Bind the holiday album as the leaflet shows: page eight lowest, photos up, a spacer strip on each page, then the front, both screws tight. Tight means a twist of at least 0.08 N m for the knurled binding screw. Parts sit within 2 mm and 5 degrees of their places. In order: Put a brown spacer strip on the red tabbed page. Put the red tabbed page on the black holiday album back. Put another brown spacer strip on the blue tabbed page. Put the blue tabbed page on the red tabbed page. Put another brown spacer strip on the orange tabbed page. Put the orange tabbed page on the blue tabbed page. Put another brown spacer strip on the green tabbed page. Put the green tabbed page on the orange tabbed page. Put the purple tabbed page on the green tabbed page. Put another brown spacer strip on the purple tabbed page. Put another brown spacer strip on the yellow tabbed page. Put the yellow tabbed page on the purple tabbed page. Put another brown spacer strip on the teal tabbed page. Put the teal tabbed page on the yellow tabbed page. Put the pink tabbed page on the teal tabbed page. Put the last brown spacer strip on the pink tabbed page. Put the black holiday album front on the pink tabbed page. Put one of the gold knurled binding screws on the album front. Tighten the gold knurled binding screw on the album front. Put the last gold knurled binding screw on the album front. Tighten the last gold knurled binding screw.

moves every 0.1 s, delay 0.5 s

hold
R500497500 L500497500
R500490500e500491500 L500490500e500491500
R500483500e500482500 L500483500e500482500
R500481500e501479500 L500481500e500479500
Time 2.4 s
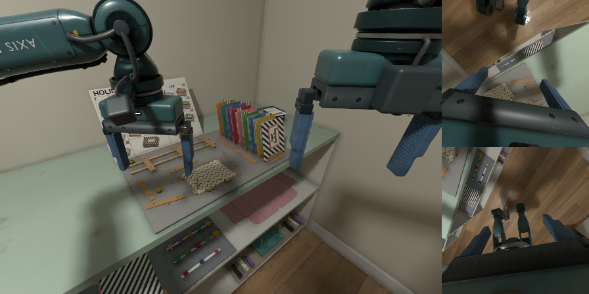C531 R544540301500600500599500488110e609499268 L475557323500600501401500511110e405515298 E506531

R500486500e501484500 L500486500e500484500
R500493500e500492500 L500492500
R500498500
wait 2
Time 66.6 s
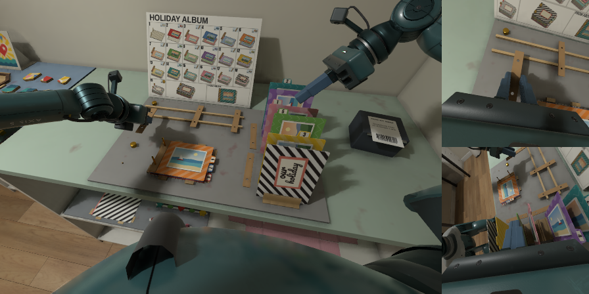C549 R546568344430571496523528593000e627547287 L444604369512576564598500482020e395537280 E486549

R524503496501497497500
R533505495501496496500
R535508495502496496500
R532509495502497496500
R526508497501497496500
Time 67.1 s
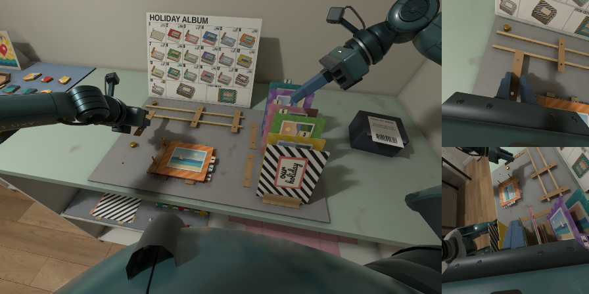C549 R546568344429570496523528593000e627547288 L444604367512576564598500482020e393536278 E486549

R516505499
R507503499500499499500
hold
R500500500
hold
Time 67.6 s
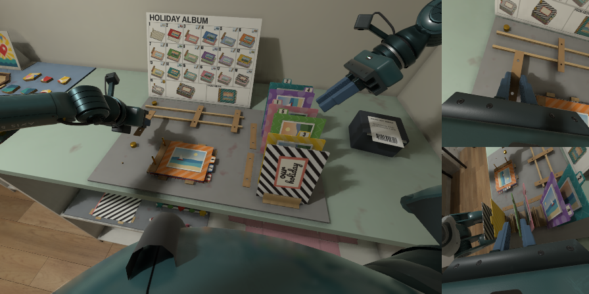C549 R563571342434575494519524595022e631543279 L444604367512576564598500482020e393536278 E486549

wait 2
R501506498500500501500
R502512497500501503500
R495516497
R488517498
R488514498
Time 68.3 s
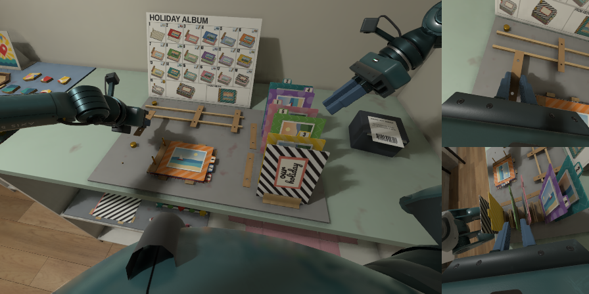C549 R566572342436576494518523595022e631542278 L444604367512576564598500482020e393536278 E486549

R493508499
R497504499
hold
R500500500
R500499500500500500478
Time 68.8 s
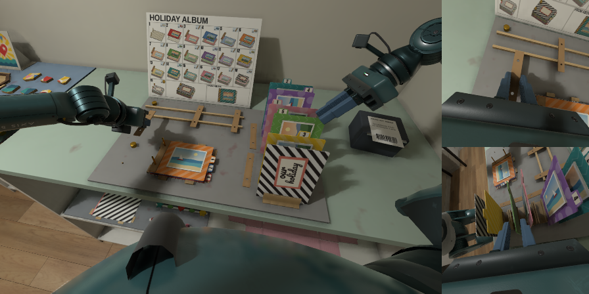C549 R563579340434574494518524595022e632542276 L444604367512576564598500482020e393536278 E486549

hold
R500500500
hold
hold
hold
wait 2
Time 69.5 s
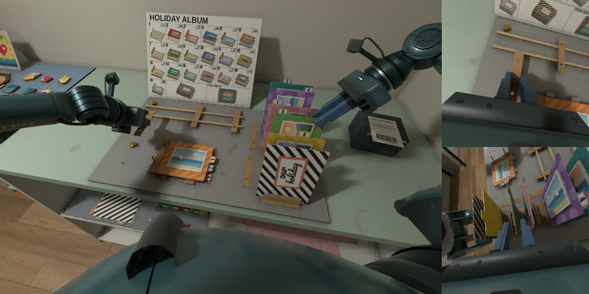C549 R561581340434575494518524595022e632543277 L444604367512576564598500482020e393536278 E486549

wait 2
R500496501 L500493500
R500490503 L500487497
R500481505 L498488485
R497474507 L496494471
R485475506499502502500 L494498461
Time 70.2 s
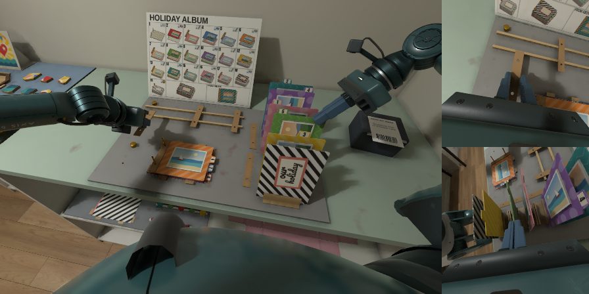C549 R562581340434575494519524595001e632543277 L444604367512576564598500482020e393536278 E486549

R471481505498505504500 L493501457e479497472
R459487503496507506500e492507517 L494502460
R454490502495508507500 L496502468
R450493500495510508500 L497502480
R450495498494512509500 L498502491
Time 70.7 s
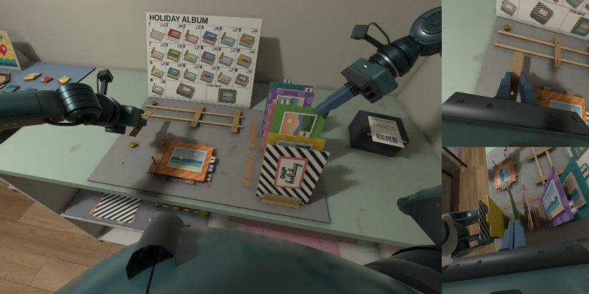C549 R561573342434575494518524595001e631544279 L443600361512576564598500482020e389534273 E486549

R453496496493512510500 L500501497
R457497496493513510500
R461497495493514509500
R466496494493514509500
R472496493493514509500
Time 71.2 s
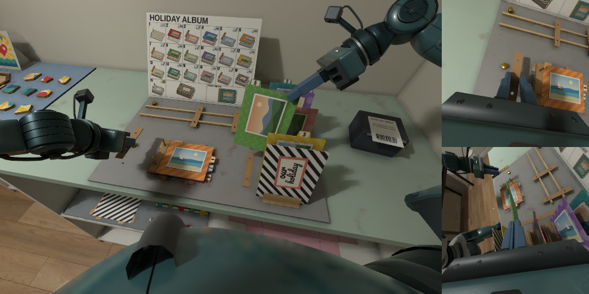C549 R540566344425567498528533590001e626548288 L441600343511576564598501482020e380534261 E486549

R476495493493514509500
R478494493492515508500
R480494493492515508500
R482495493492515508500e497497505
R483495493492515507500
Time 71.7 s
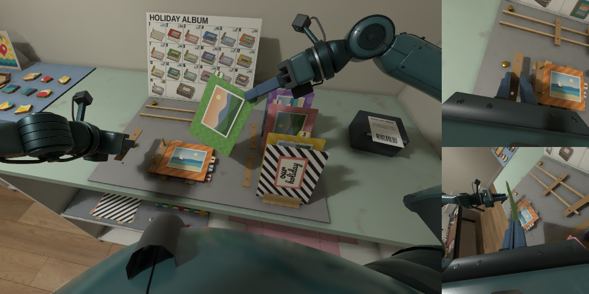C549 R517564341416554510541550576001e623552294 L440601342511576564598500482020e380534261 E486549

R483497494492515507500
R482500495492516507500
R480505496492516507500
R479510497492516508500
R477518498493516510500
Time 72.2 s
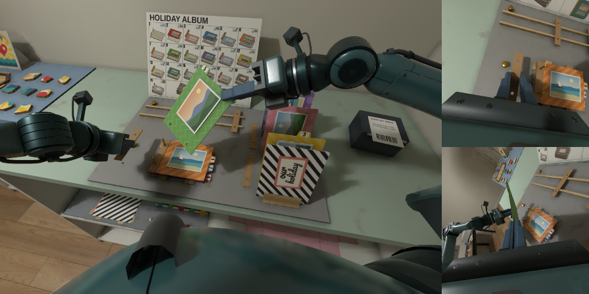C549 R505562337414543527550567555001e621552296 L440601342511576564598500482020e380534261 E486549

R476526498495516511500
R479534494497516511500
R485539489498516512500
R496539486498515513500
R507538486497514513500e499543454
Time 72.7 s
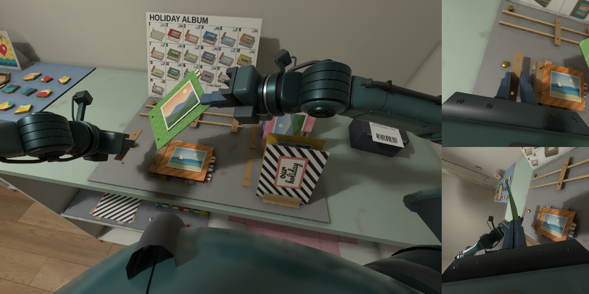C549 R495563334419538545553580529001e612561304 L440601342511576564598501482020e380534261 E486549

R517535489497513514500e512529449
R522532492497511515500e518519447
R523528494498508513500e519510452
R519521495498506510500e515504463
R512513497499504506500e509501478
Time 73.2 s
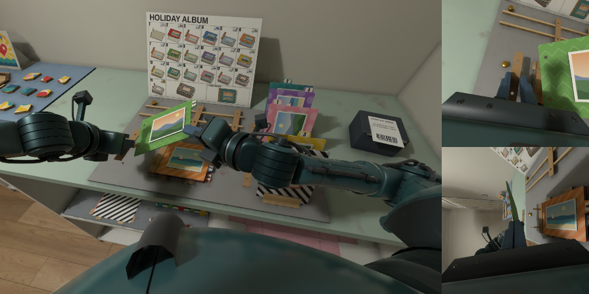C549 R486582330428525565540591509001e596591297 L441601342512576564598500482020e380534261 E486549

R506506499499502503500e504500490
R502502500e502500497
Re501501499
hold
hold
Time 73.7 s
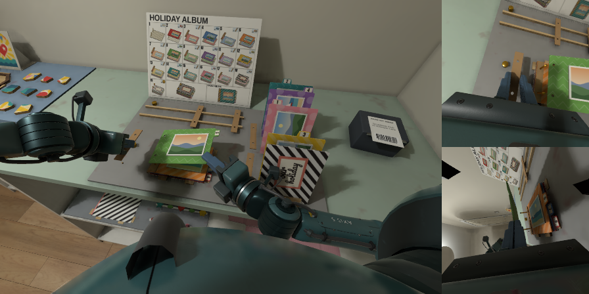C549 R496598325436513576517598498001e604600272 L440601342512576564598500482020e380534261 E486549

hold
R491500501
R483500503
R485501503
R493502501
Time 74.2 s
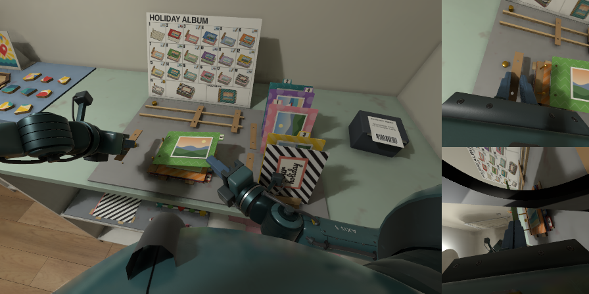C549 R497599325437512577515599497001e605601269 L440601342512576564598500482020e380534261 E486549

R498504500
R500505500
R500506500
R500507500
R500505500
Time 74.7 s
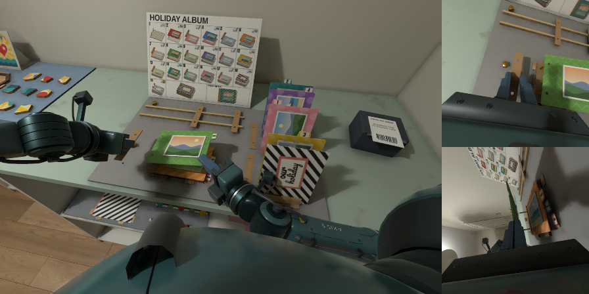C549 R492600326437512577515599497001e600604270 L441601342512576564598500482020e380534261 E486549

R500502500
R500501500
hold
hold
hold
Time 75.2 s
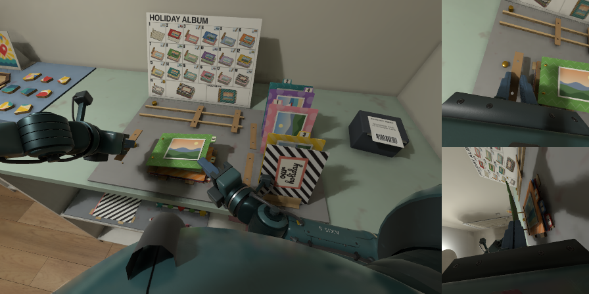C549 R492603326437512577515599497001e599605269 L440601342512576564598500482020e380534261 E486549

R500502500500500498500e501498505 L511500500500500499500
R499504500500500496500 L523501500501500499500
R499505500499500496500 L532502499502500500500
R499505500499499496511 L534502499502500500500
R499503500 L530502499502500499500
R499501500500500498524 L523502499
